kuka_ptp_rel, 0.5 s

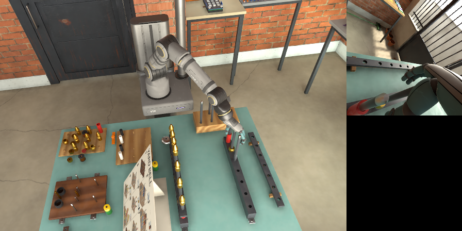R joints -22 28 12 88 -3 28 -7, 517 307 143, 1 -2 -100, 77 64 -1, 65, tips 13 0 104, 20 77 105, 5 80 105. Torso joints 550. Base. Camera 1207 -4 1070, -68 5 -73, 12 99 -5

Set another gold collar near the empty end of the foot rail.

GRIP(42.6)
SET_thumb({thumb_x 0.1, thumb_y 10.0, thumb_z -0.2})
SET_index({index_x -0.1, index_y -7.9, index_z 0.1})
SET_middle({middle_x -0.1, middle_y -8.0, middle_z -0.4})
